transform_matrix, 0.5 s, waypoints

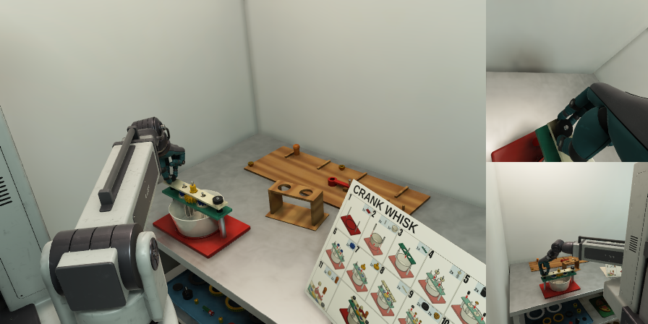R 372 523 1008, 0 0 -100, 68 74 0, 20, tips 10 28 121, 25 61 123, 4 65 124, -7 29 64, -17 31 56. Base. Camera -40 -710 1701, 42 78 -47, 84 -52 -11
matrix: -0.735 0.678 0.001 0.372 0.678 0.735 0.002 0.523 0.000 0.002 -1.000 1.008; gripper: 0.020; thumb: 0.010 0.028 0.121; index: 0.025 0.061 0.123; middle: 0.004 0.065 0.124; ring: -0.007 0.029 0.064; little: -0.017 0.031 0.056
base: 0.000 0.000 0.000

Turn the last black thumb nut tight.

matrix: -0.728 0.686 -0.001 0.371 0.686 0.728 -0.005 0.521 -0.003 -0.004 -1.000 1.028; gripper: 0.032; thumb: 0.011 0.021 0.121; index: 0.024 0.069 0.123; middle: 0.007 0.073 0.123; ring: -0.008 0.029 0.067; little: -0.017 0.031 0.058
